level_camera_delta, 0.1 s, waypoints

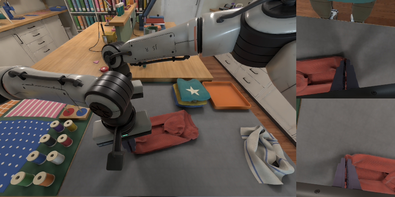R -84 386 251, 0 99 -17, 97 4 26, 5. L -58 384 143, 1 100 5, -97 2 -26, 4. Base. Head 0 46. Camera 1257, 0 72 70, 100 0 0

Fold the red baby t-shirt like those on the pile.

R514483504500499495502 L514484503499500502496 B501500500 E500505
